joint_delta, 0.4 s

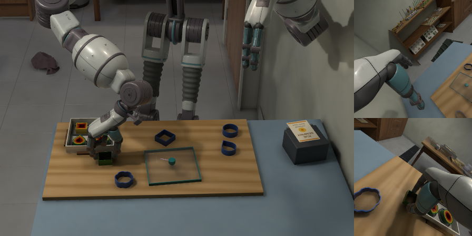R joints 87 13 -104 75 -127 97 -41, 739 -20 826, 0 0 -100, 36 -93 0, 24, tips 21 26 153, 22 88 155, 9 54 87. L joints 66 48 -12 101 51 -103 17, 714 441 1279, 0 0 -100, -100 0 0, 119, tips 21 13 152, 30 -130 154, 6 -130 154. Torso joints 540. Base. Camera 2160 613 2077, -79 -21 -58, -27 96 1

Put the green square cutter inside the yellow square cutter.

R503501501504502504500485t501506499i501494499m500501494 B500500500
